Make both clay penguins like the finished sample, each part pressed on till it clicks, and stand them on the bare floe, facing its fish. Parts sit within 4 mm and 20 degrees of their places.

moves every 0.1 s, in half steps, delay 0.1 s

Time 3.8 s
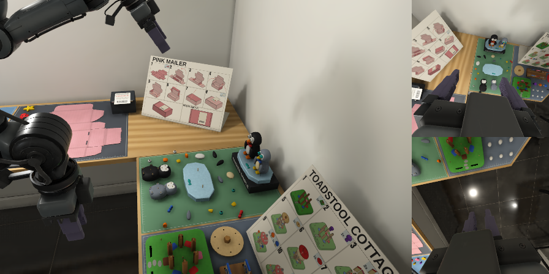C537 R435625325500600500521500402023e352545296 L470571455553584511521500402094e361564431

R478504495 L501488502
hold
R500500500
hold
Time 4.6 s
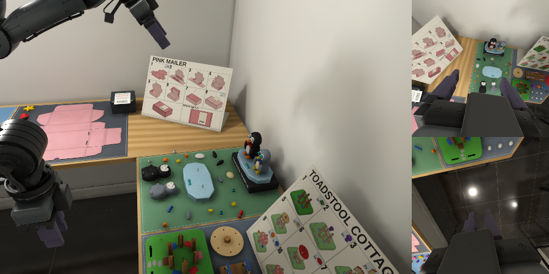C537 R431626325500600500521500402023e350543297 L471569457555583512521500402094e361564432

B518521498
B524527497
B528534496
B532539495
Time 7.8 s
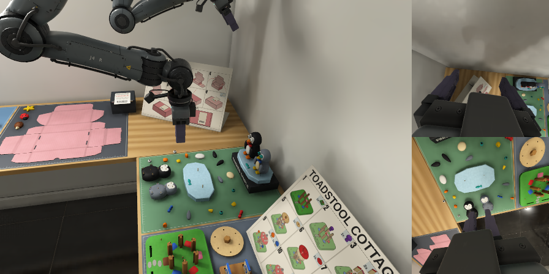C537 R484636420500600500514500401023e401551397 L532580548556583508514500401094e421571530

R500540500e500540500 L500540500e500540500
R500536500e499538498 L500536500e503540501
R500538500e499540498 L500538500e501540502
R499534498e498538496 L500534500e504542503
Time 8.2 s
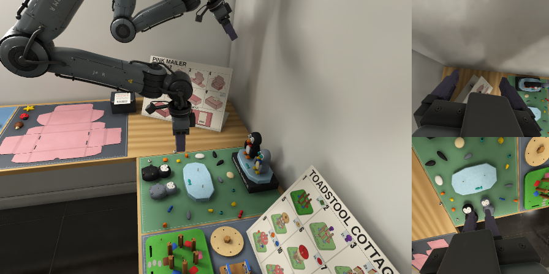C537 R483647420500600500514500401023e401563398 L532590548556583508514500401094e420582530

R500522500e497532495 L500520500e506536504
R500506500
hold
L500502500
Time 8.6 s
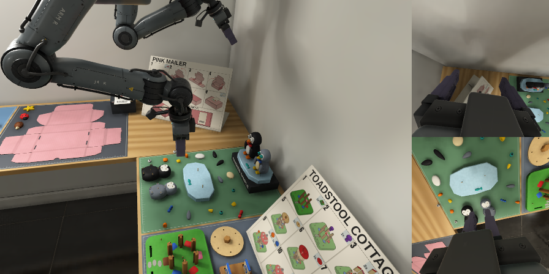C537 R484649420500600500514500401023e400566397 L532592548556583508514500401094e421587531

hold
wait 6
R500502500
R496508511500506500500
R489520527503518501500
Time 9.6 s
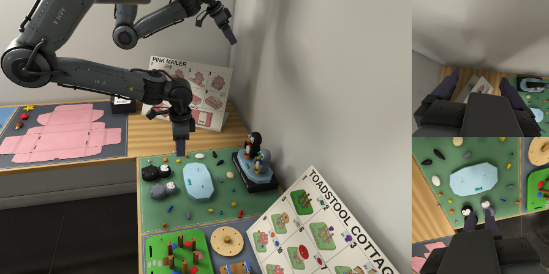C537 R483649420500600500513500401023e401567396 L532592548556583508514500401094e421587530

R479534545505530502500e503504507
R469544565505542502500e506506504
R455552574505550502500e508506498
R441554576504556503500e507506497
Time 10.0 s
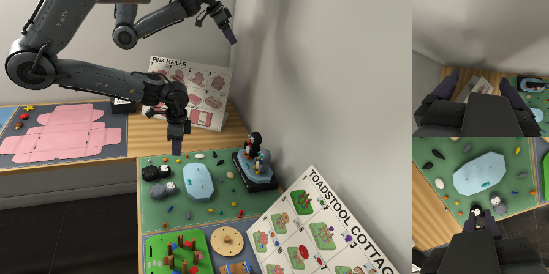C537 R478658431499600503487503401023e402568396 L532592548556583508514500401094e421587531

R432552572500556504500e508508498
R429548564497554504500e508506498
R427540552496550500500e507504497
R433532536495542498500e505504497
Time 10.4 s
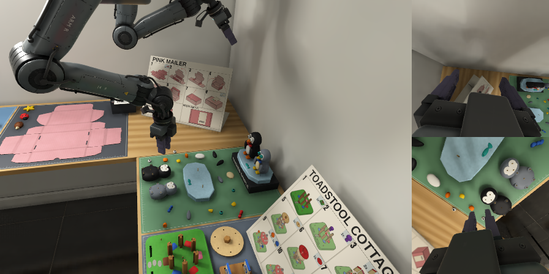C537 R462669446498600503448502415023e405570396 L532592548556583508514500401094e421587531

R447524523496532500500e504504498
R465514514497522499500e504502498
R481506507499512498500e501500497
hold
